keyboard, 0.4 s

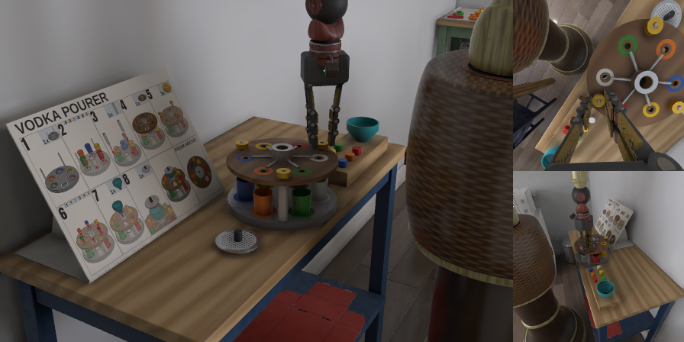R 137 491 1272, 1 100 0, -99 1 -11, 25. Camera 1448, 0 41 91, 100 1 0

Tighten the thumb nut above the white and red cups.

> e25 x9
